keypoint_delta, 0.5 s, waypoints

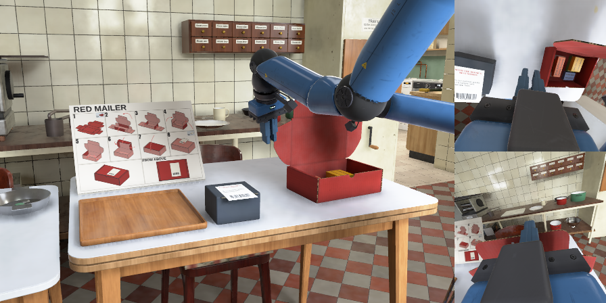R 334 96 1328, -42 -9 90, 91 1 42, 0. L 119 212 1141, 10 92 37, 88 -26 40, 12. Base. Camera 1165, 0 22 98, 100 0 0

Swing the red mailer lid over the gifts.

R514513459502504502502504502 L501499500489504494509498503 B500500500
